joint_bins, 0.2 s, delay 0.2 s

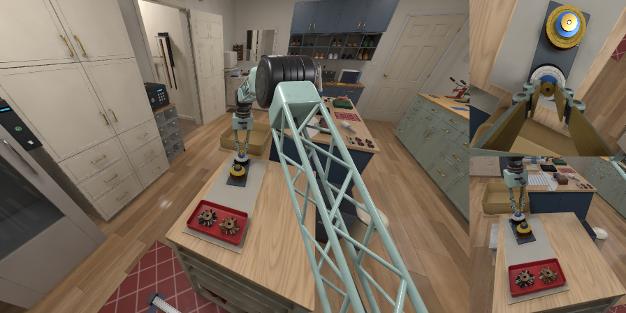R joints -31 55 60 0 65 -169, 888 524 141, 0 0 -100, -34 94 0, 31. Torso joints 154. Camera 61 243 719, 75 30 -59, 37 -93 0

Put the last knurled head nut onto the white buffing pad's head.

128 129 129 128 127 128 29 128
